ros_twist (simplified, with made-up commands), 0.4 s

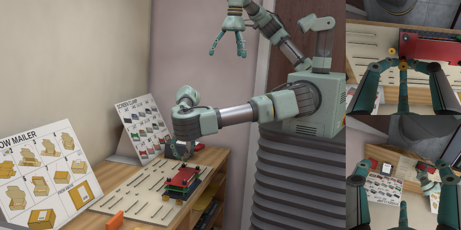R 382 2 512, 0 0 -100, 0 100 0, 142, tips 0 -82 147, 71 41 147, -71 41 147. L 450 219 105, 0 0 -100, -74 67 0, 19, tips 0 18 146, 15 -9 146, -15 -9 147. Base. Camera -282 1517 577, 51 -84 -20, -85 -53 6

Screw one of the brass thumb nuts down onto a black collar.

right_twist: {linear: {x: 0.000, y: 0.000, z: 0.000}, angular: {x: 0.00, y: 0.00, z: 0.00}}
right_gripper: {position: 0.142}
right_thumb: {thumb_x: 0.000, thumb_y: 0.000, thumb_z: 0.000}
right_index: {index_x: 0.000, index_y: 0.000, index_z: 0.000}
right_middle: {middle_x: 0.000, middle_y: 0.000, middle_z: 0.000}
left_twist: {linear: {x: 0.000, y: 0.002, z: -0.013}, angular: {x: 0.00, y: 0.00, z: 0.01}}
left_gripper: {position: 0.004}
left_thumb: {thumb_x: 0.000, thumb_y: 0.000, thumb_z: 0.000}
left_index: {index_x: 0.000, index_y: 0.000, index_z: 0.000}
left_middle: {middle_x: 0.000, middle_y: 0.000, middle_z: 0.000}
cmd_vel: {linear: {x: 0.000, y: 0.000}, angular: {z: 0.000}}
